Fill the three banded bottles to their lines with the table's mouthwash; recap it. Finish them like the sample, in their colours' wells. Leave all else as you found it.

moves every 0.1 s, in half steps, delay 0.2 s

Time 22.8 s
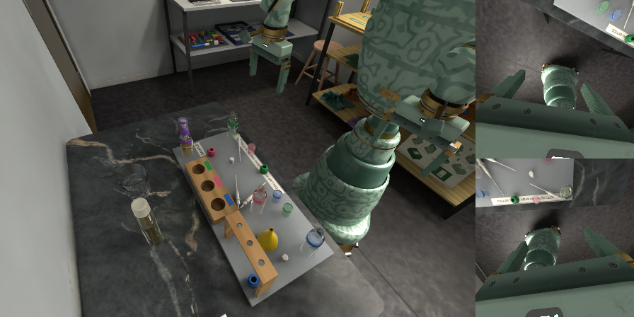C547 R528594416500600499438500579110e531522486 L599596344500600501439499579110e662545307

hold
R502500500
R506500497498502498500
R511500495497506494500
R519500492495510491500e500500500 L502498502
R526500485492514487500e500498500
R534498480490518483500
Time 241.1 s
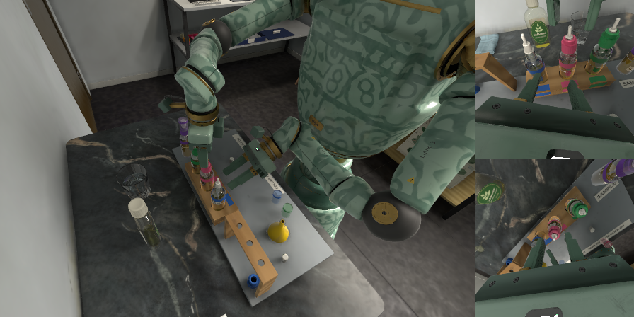C547 R487613353500600500506500600040e490567424 L503632351422553466481532593037e578595305

L524502483471510477500e499496494
L524504483471510477500e499496494
R500498500 L522504481471510477500
L522502481471512477500
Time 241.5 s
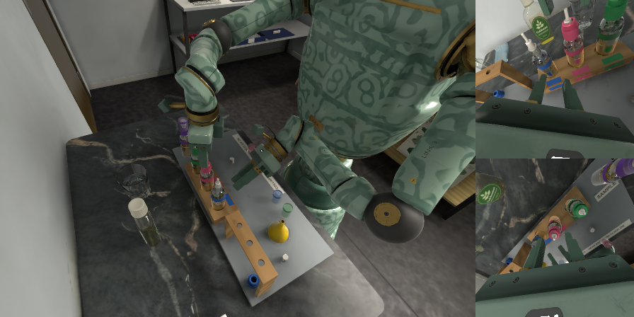C547 R487613353500600500506500600040e490567424 L508633347428557460495554584033e578594303

L522502481473512477500
L522502479473512475500
L520502480473512475500
L518502478475512475500e497492494
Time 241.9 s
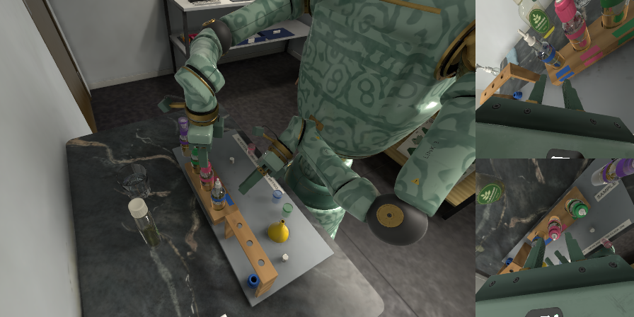C547 R487613353500600500506500600040e490567424 L513634343434559454513570570033e579593302

L518504478475510475500e495490493
L517502476475512475500
L515502476475512475500
L515502476475512473500
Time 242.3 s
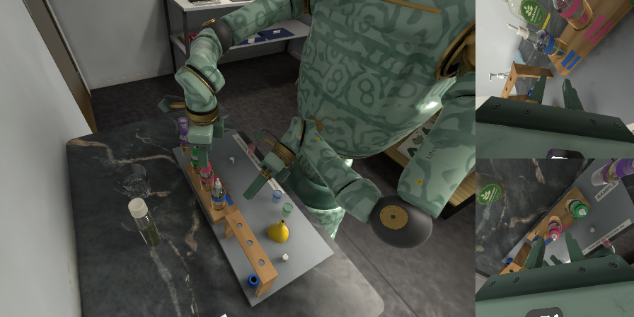C547 R487613353500600500506500600040e490567424 L517634338441561447533578553033e578592300

L513502474475512473500
L511502473477512472500
L511502473479512472500e493486491
L509502475479512472500e491484491
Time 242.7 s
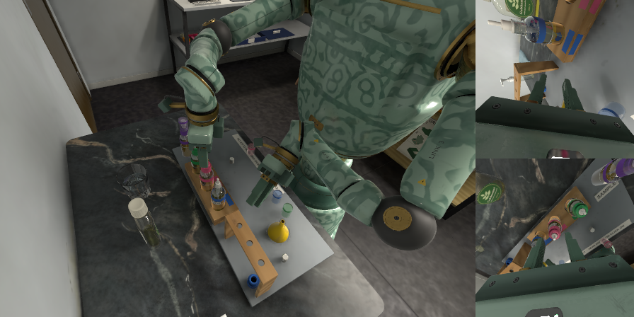C547 R487613353500600500506500600040e490567424 L519635332447562441553578534033e578590299

L509502473478512470500
L507502473478512470500
L507502473478514470500
L505500473478514470500
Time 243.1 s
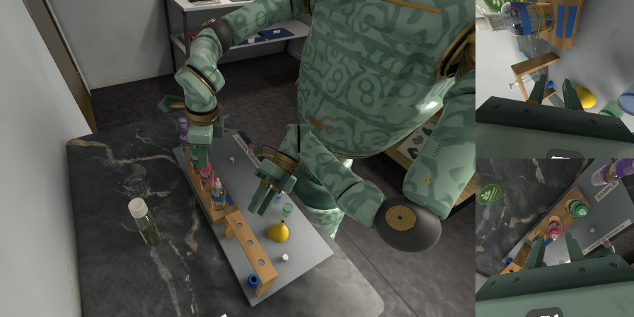C547 R487613353500600500506500600040e490567424 L521636326455562436571568516033e577587297

L503500473480512470500
L503502473480512470500
L503502473480512470500e487482493
L505500473482512470500
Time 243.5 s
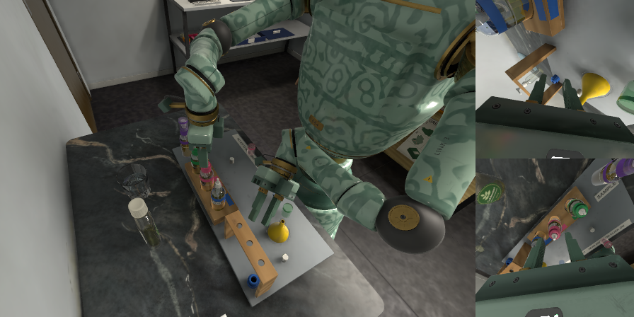C547 R487613353500600500506500600040e490567424 L522636320462561430586552498033e576585296

L503500473482512468500
L503502473482512468500
L503504473484510468500
L503504473484510468500
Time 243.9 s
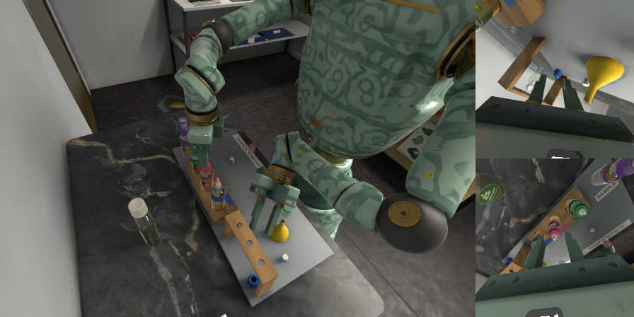C547 R487613353500600500506500600040e490567424 L523637314469558425594529483033e573582295

L503504471487510471500
L501506470489508477500
L498512462492504485500
L493522457497502494500
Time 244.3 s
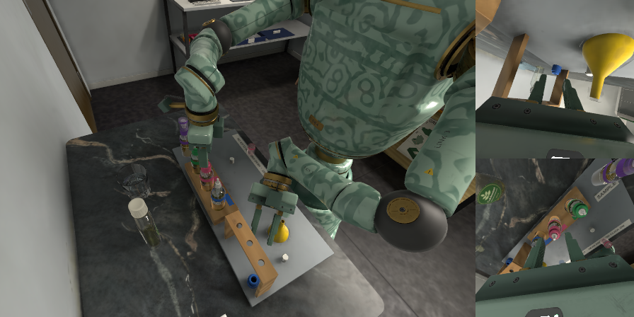C547 R487613353500600500506500600040e490567424 L523638308475556421596505474033e572579294

L492520465
L496508482
hold
hold
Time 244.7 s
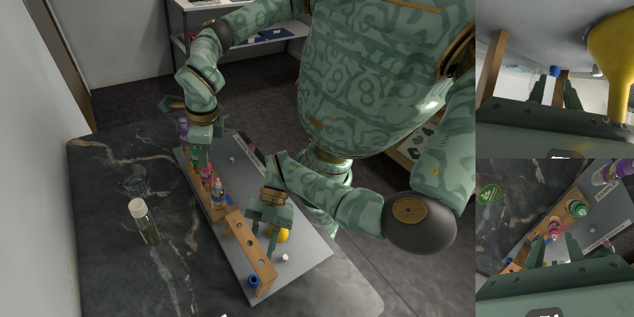C547 R487613352500600500506500600040e490567424 L521642300477555420596500472033e572578292

hold
hold
hold
hold
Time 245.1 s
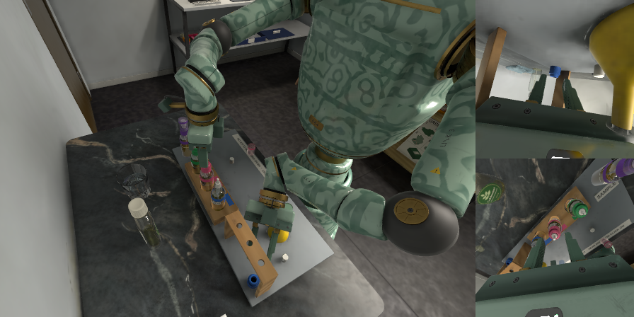C547 R487613353500600500506500600040e490567424 L521642300476555420596501472033e573578292

hold
hold
hold
hold
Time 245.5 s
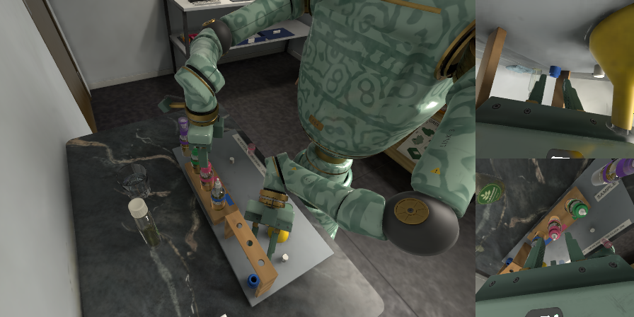C547 R487613353500600500506500600040e490567424 L521642300476555420596501472033e573578292

hold
hold
hold
hold
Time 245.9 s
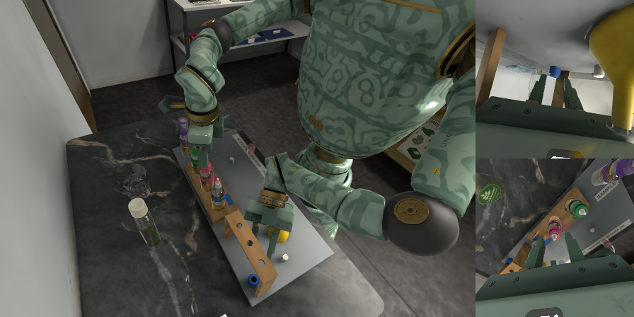C547 R487613353500600500506500600040e490567424 L521642300476555420596501472033e573578292

hold
hold
hold
hold
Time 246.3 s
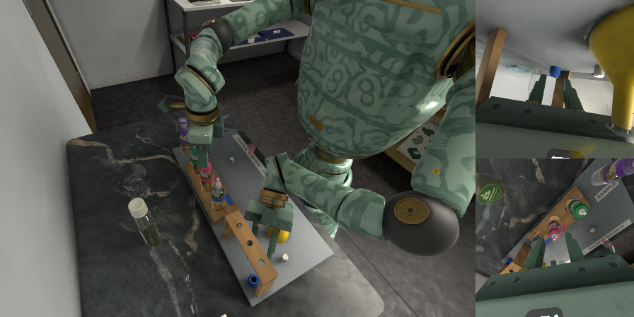C547 R487613353500600500506500600040e490567424 L521642300476555420596501472033e573578292

hold
hold
hold
hold
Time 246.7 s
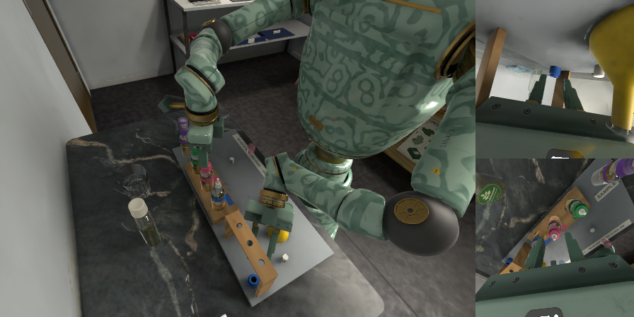C547 R487613353500600500506500600040e490567424 L521642300476555420596501472033e573578292

hold
hold
hold
hold
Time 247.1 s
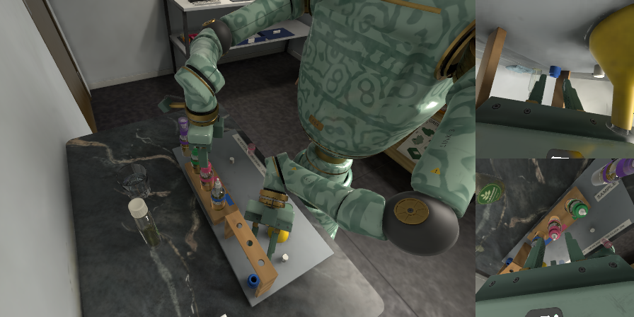C547 R487613353500600500506500600040e490567424 L521642300476555420596501472033e573578292

hold
hold
hold
hold
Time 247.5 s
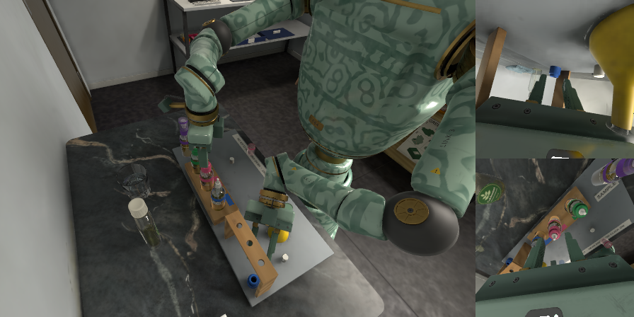C547 R487613353500600500506500600040e490567424 L521642300476555420596501472033e573578292

hold
hold
hold
hold
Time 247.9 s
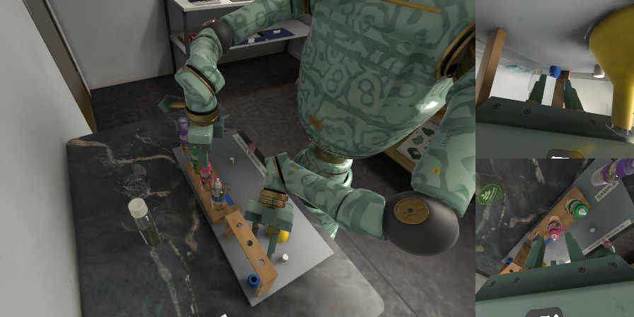C547 R487613353500600500506500600040e490567424 L521642300476555420596501472033e573578292

hold
hold
hold
hold
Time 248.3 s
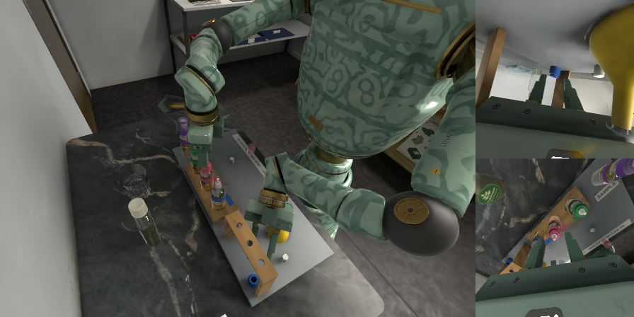C547 R487613353500600500506500600040e490567424 L521642300476555420596501472033e573578292

hold
hold
hold
hold
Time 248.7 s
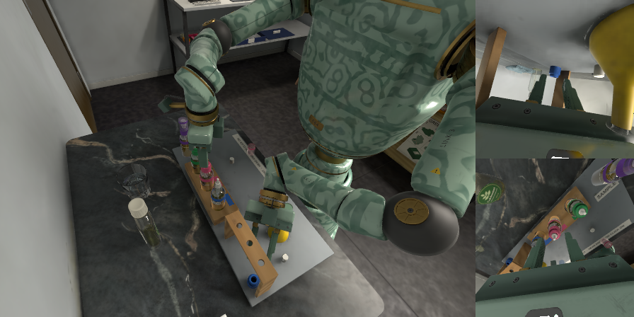C547 R487613353500600500506500600040e490567424 L521642300476555420596501472033e573578292

hold
L494512483
L490524463500502500500
L489528459
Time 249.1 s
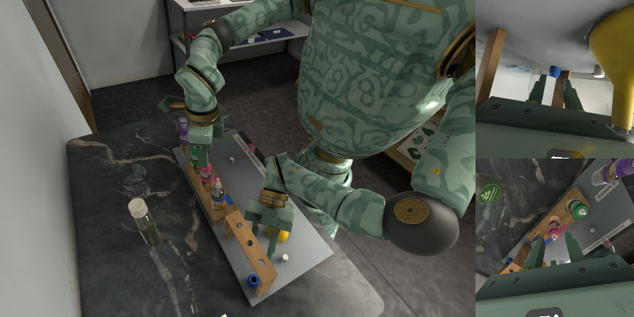C547 R487613353500600500506500600040e490567424 L521642300476555420596501472033e572577292

L490522467
L494512481
L497504492
L500502498
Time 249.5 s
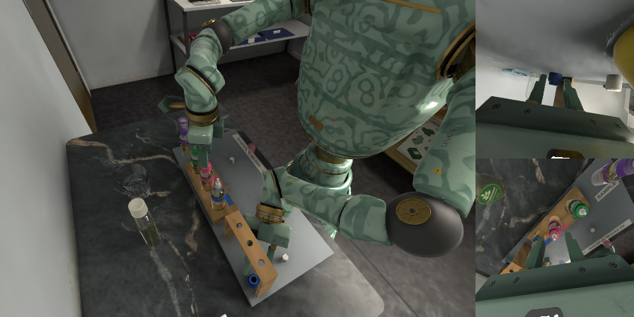C547 R487613352500600500506500600040e490567424 L519648292476555420596500471033e573576291

hold
hold
L502498500500500500486
hold
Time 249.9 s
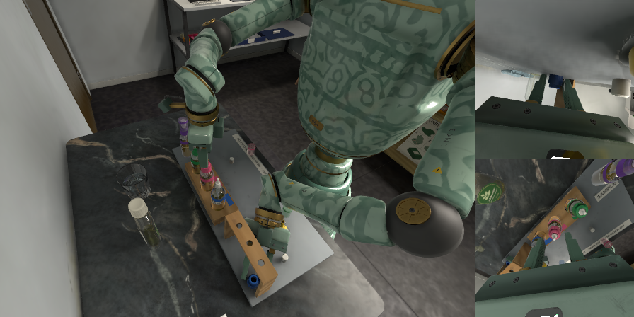C547 R487613353500600500506500600040e490567424 L518648291476555420596500471033e573576291

L500498500
hold
R500498504 L501496506500500500492
R501492524500498500500 L507482525
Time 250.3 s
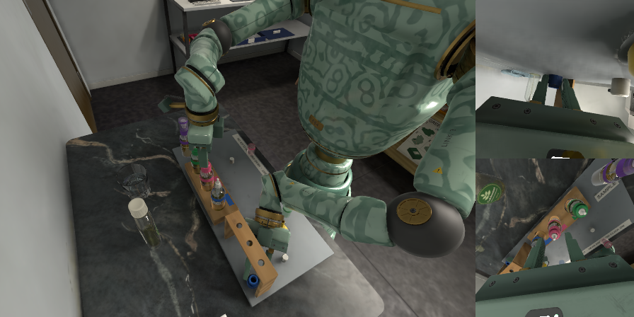C547 R487613353500600500506500600040e490567424 L518648291476555420596500471026e573576291

R498484549500496500500 L516466549e496502502
R496480573500494500500 L524450570e497506506
R496480589500492500500 L529440581500502500500e499514510
R497486597500490498500 L534436583502510498500e493500505
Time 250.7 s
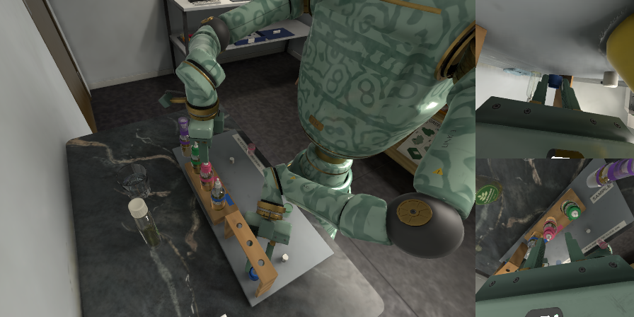C547 R486611359499600499503501600040e487566434 L521643298476556421596501471025e573577292

R495492599502490498500 L534434583504520498500e460458505
R495496599502492500500 L533432581504524500500e417404518
R495498599500492500500 L531430577502524498500e392374543
R496500601500490498500 L506432570500522496500e402380560
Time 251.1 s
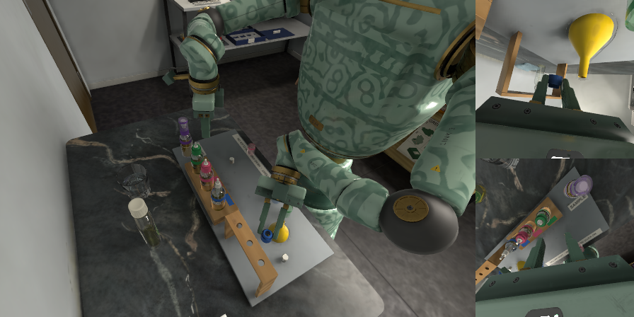C547 R485608380499600499496501600040e484566454 L528629316467558425592501461025e564568294

R496500601502490498500 L469438564498522498500e427404563
R495500597502492500500 L429454550498522500500e460442541
R497500593502492500500 L402468537500524500500e491486511
R497500577502492500500 L391476529500526502500e507520493
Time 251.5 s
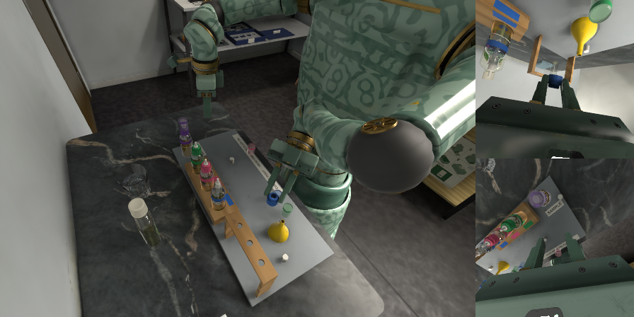C547 R485608401499600499490501599040e487565475 L526616331455558432584500445025e549548305

R496500557 L392478524498526504500
R497500530500498500500 L410482518496522504500
R499498512 L431486514496518504500
R502498502 L463492508
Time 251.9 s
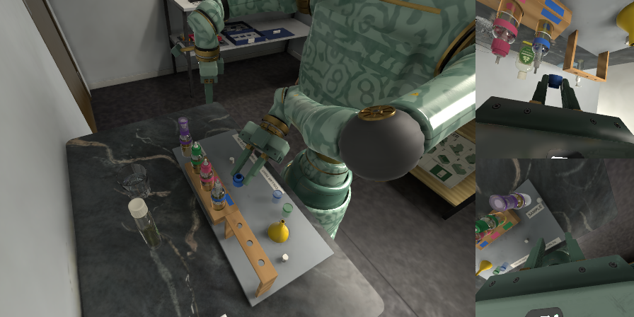C547 R484609416499600499485501599040e491564488 L503611337444557440573500432025e549552305

R502498500502500500500
L500498500
hold
hold
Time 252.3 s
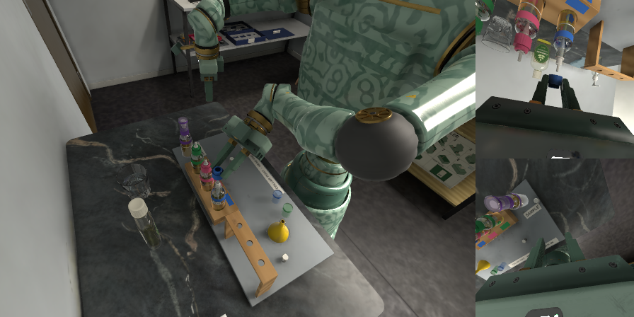C547 R484608416499600500485500599040e491563488 L497610339439555443569500427025e549552305

hold
hold
hold
hold
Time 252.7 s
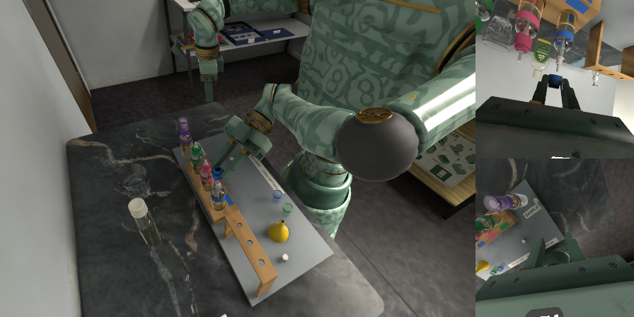C547 R484608416499600500485500599040e491563488 L497610339439555443569500427025e549552305

hold
hold
hold
hold
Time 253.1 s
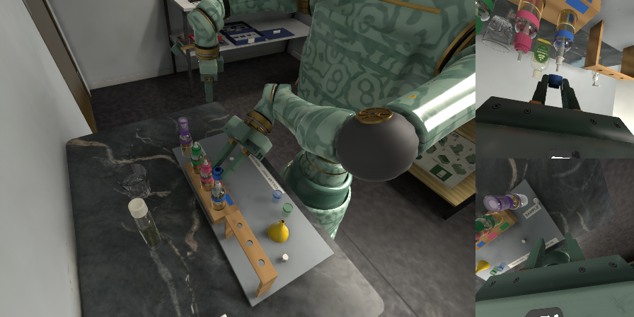C547 R484608416499600500485500599040e491563488 L497610339439555443569500427025e549552305

hold
hold
hold
hold
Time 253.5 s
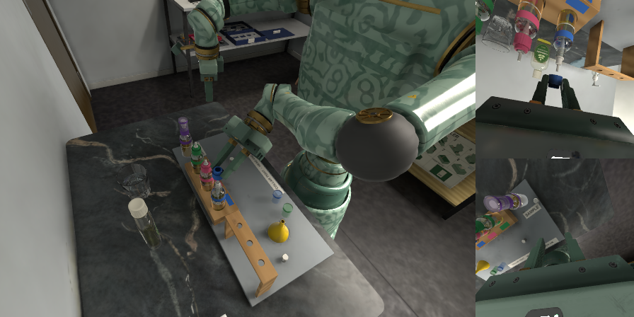C547 R484608416499600500485500599040e491563488 L497610339439555443569500427025e549552305

hold
hold
hold
hold
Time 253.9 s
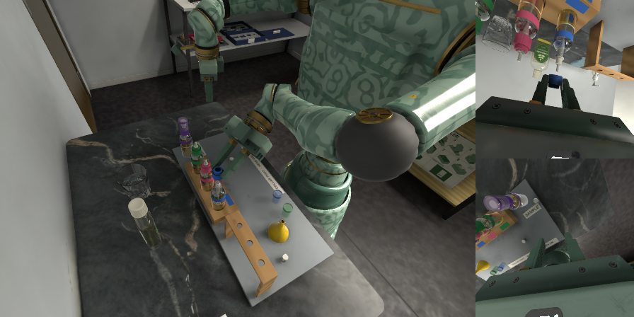C547 R484608416499600500485500599040e491563488 L497610339439555443569500427025e549552305

hold
hold
hold
hold
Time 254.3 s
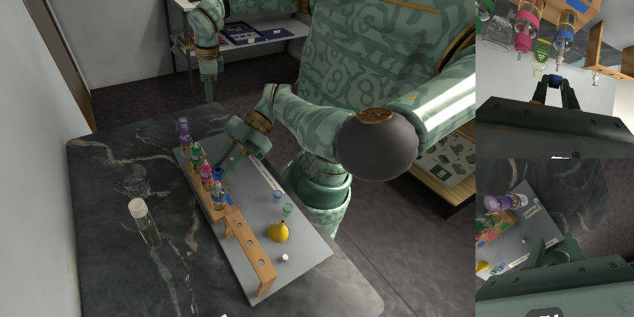C547 R484608416499600500485500599040e491563488 L497610339439555443569500427025e549552305

hold
hold
hold
hold
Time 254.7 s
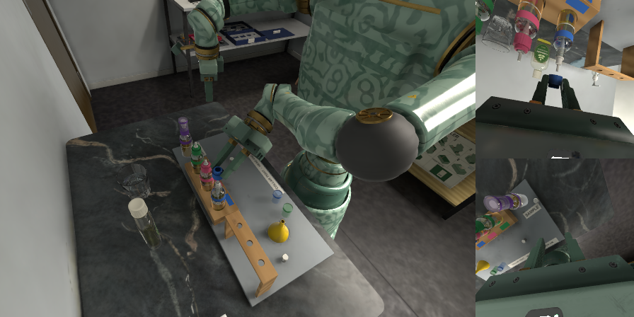C547 R484608416499600500485500599040e491563488 L497610339439555443569500427025e549552305

hold
hold
hold
hold
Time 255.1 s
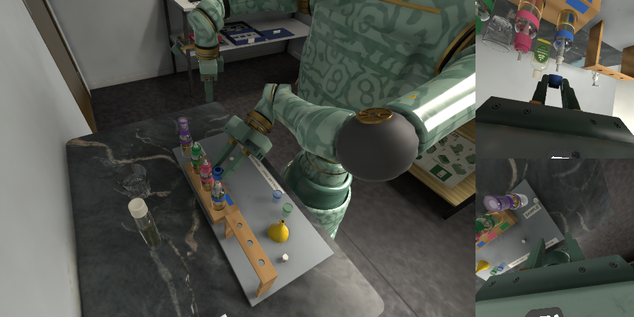C547 R484608416499600500485500599040e491563488 L497610339439555443569500427025e549552305

hold
hold
hold
hold
